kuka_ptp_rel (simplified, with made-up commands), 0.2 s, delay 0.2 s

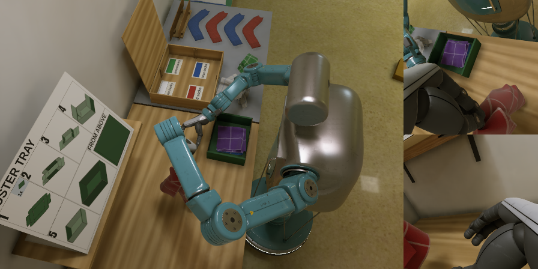R joints 57 30 -63 115 33 -42 97, 491 65 176, -7 88 -47, 100 8 -1, 45, tips 15 17 124, 21 77 125, 4 77 126. L joints 132 44 -99 93 124 -96 -66, 464 237 343, 21 37 -90, 40 81 43, 0, tips 16 -42 123, 22 -48 125, 6 -43 123. Torso joints 253. Base. Camera 283 638 1256, 13 -50 -85, -97 -25 0

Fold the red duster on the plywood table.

R: PTP_REL {A1 -0.01, A2 -0.04, A3 -0.02, A4 -0.05, A5 -0.02, A6 0.01, A7 -0.01}
R: GRIP(45.2)
L: PTP_REL {A1 0.36, A2 -0.29, A3 0.42, A4 2.10, A5 -1.43, A6 -0.82, A7 -4.19}
L: GRIP(0.5)
